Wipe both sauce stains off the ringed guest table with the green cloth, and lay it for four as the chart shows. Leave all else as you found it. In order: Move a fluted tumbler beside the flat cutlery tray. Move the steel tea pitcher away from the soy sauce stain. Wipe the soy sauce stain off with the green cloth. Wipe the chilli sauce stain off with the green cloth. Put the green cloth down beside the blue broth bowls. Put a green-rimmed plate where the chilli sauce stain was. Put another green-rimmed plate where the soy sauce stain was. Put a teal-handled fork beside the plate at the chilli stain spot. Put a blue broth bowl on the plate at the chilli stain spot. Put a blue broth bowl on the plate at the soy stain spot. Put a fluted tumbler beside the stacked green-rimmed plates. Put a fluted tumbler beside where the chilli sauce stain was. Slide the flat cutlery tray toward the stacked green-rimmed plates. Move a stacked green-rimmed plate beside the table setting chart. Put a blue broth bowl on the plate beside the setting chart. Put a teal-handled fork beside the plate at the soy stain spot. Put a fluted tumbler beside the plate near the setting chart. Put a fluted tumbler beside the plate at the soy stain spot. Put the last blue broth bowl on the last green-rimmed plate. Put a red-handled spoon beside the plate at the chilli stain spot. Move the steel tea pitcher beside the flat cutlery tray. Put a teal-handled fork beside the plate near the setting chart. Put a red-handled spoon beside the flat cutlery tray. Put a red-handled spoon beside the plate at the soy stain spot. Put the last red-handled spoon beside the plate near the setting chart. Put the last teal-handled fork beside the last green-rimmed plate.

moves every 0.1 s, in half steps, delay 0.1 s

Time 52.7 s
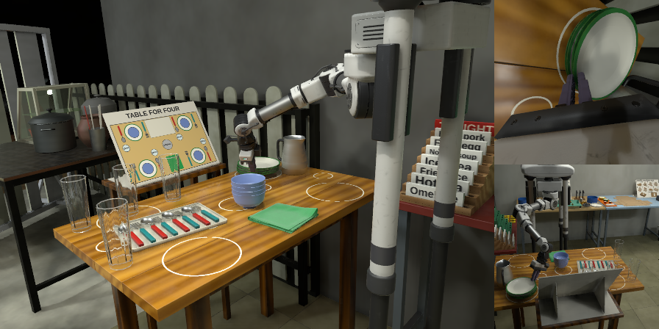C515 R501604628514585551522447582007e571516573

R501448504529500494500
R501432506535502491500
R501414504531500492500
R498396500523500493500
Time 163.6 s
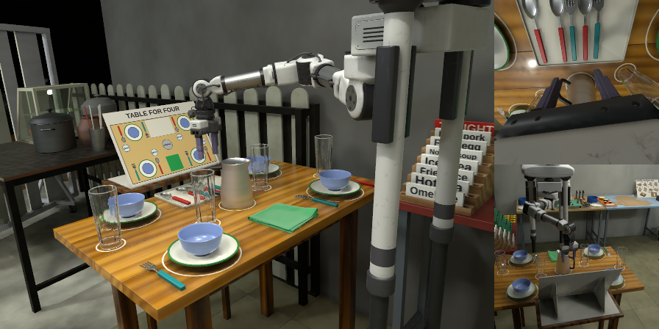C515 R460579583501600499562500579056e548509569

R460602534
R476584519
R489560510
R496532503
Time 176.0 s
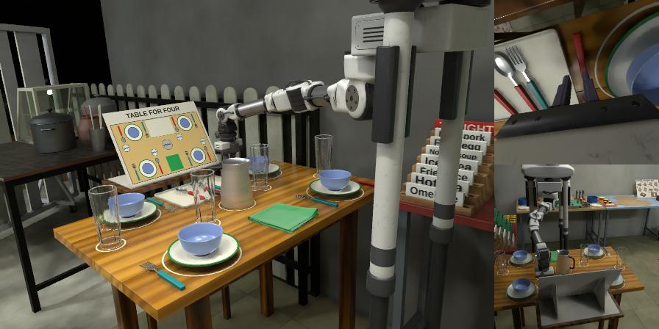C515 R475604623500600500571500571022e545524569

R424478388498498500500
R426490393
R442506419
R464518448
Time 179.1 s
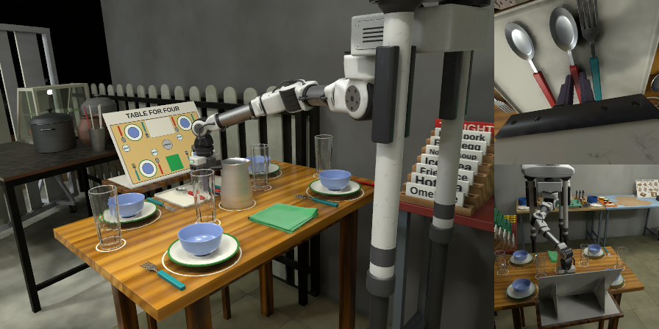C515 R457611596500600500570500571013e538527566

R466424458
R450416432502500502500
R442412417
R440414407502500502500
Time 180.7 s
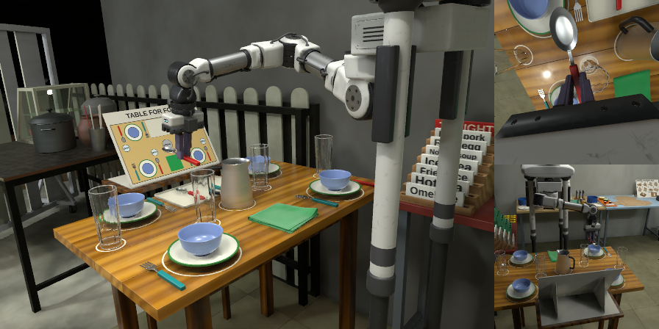C515 R456562517489599511570500571013e537492561

R609498416505500503500e529510516
R610516422503502504500e522512513
R605538429503502504500e511506507
R595568440505500503500e494512501
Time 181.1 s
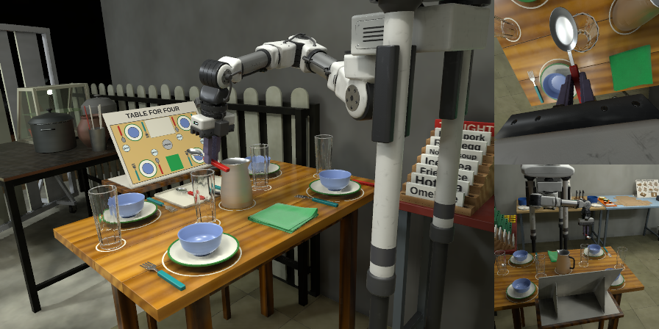C515 R475563503486598513571501571013e541493563

R580594450
R558616466502500502500
R539626476503500504500
R522624487
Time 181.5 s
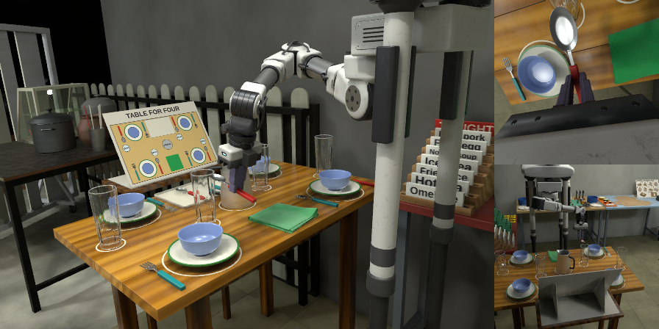C515 R490583494484597516571500571013e537498563

R513614492
R506594497
R502574500
R500556500
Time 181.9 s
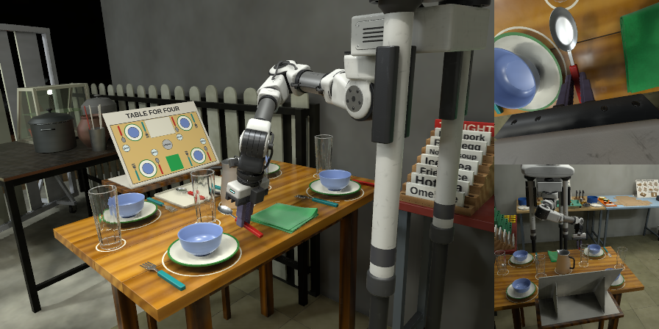C515 R492605492483597517571500571013e529512562

R500546500
R500530500
R500518500502500502510
R498510502502500502508
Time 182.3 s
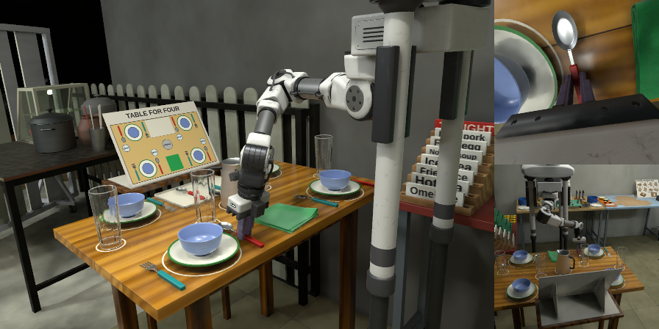C515 R492613492483597516571501571013e528519561

hold
hold
hold
hold
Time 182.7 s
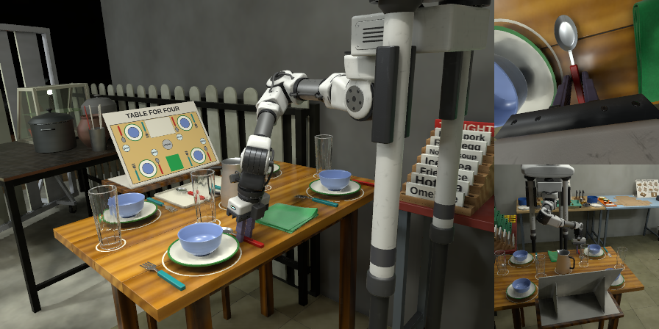C515 R492614492483597517571500571021e527520561

hold
hold
R500484500
R500466500
R500446500
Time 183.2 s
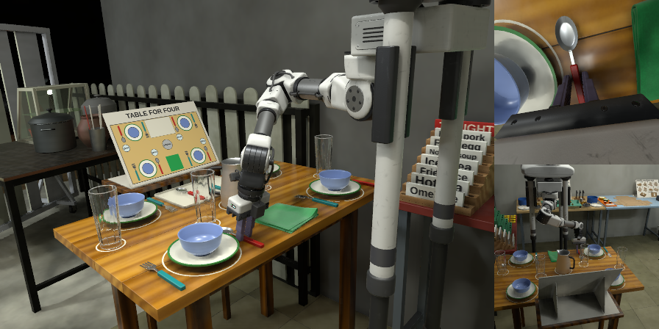C515 R492612492483597517571500571021e528519561

R502436500e510450501
R502442500
R500456500
R500476500
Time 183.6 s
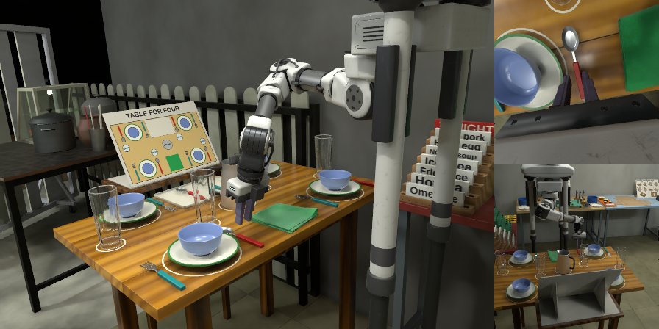C515 R492600492482597517571500571021e530510562

hold
hold
hold
B504501501
B517503504
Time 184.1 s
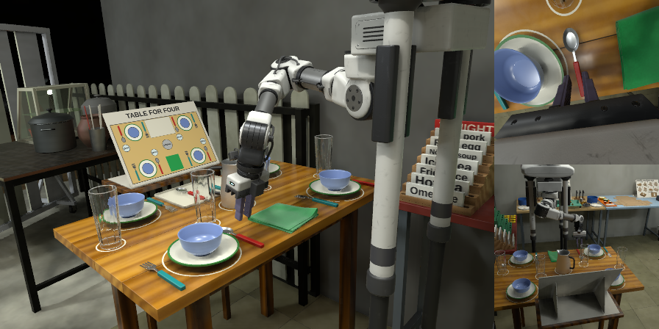C515 R492598492483597517571500571021e531509562

B533507508
B546509510
B548510511
B541508509
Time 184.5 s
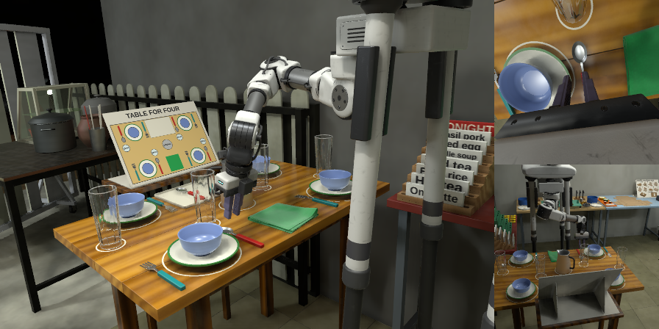C515 R482598497482597517569500572021e519509567

B526505506
hold
hold
hold
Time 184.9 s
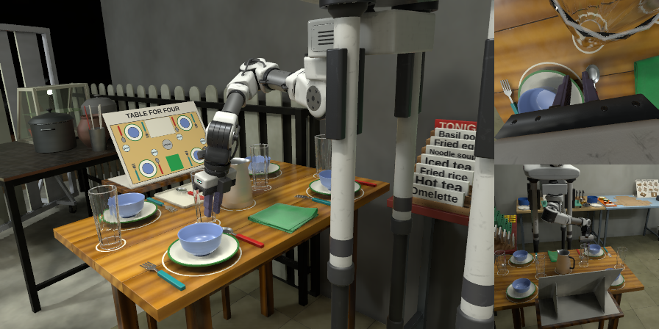C515 R471598502482597516568500573021e507509573

hold
hold
hold
hold
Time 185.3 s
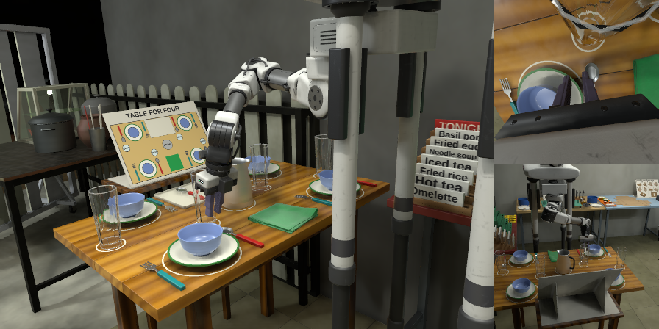C515 R472598501482597516568500573021e507509572

R489486506500500500503
R473468510500498500500
R448442505500490500500
R429422498500478500500
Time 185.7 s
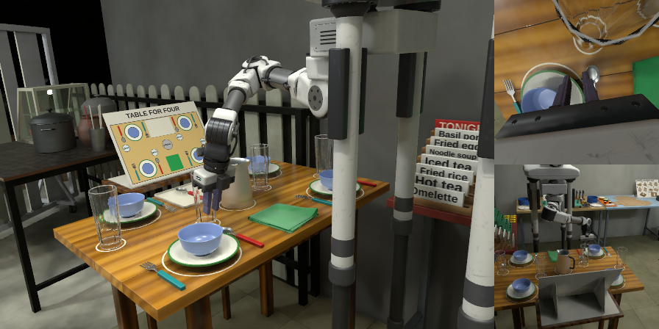C515 R469595502482597516568500574021e508506572

R412410494500460500500
R404406493500442500500
R399406498500428500500
R398410510500420500500
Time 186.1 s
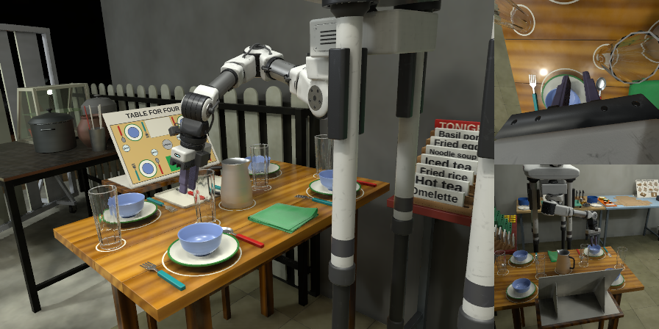C515 R453578501479597511547500588024e509497570

R405422530500416500500
R416436552500414502500
R434460576500414502500
R451484596500412500500
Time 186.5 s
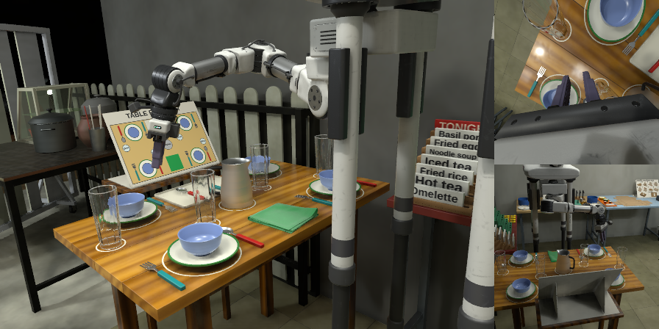C515 R433562506476597498492500600024e511496571

R471508609500408500500
R486524615500406502500
R503540619502404502500
R513550617502402502500
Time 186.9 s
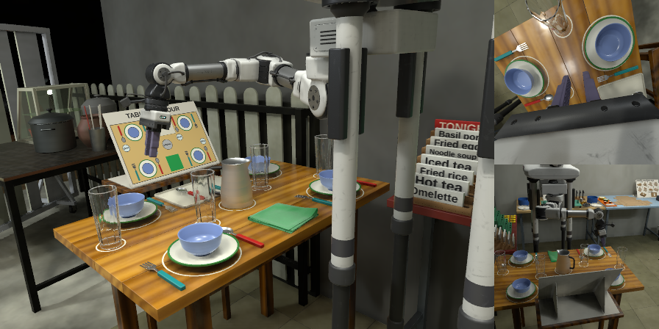C515 R426562527482597484435501576024e518507577

R522560616500400500500
R528566615500400500500
R532570615502402500500
R534572612502406502500
